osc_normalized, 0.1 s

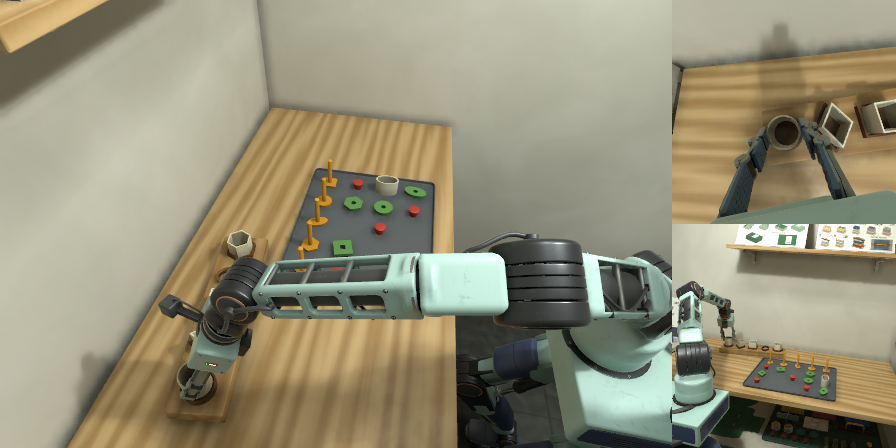R 753 207 913, 44 10 -89, 21 -98 0, 51. Base. Camera 454 461 1606, 13 -69 -71, -98 -20 1

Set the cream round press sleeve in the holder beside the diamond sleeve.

[0.000, 0.001, -0.021, 0.000, 0.000, 0.000, 0.40, 0.000, 0.000, 0.000]
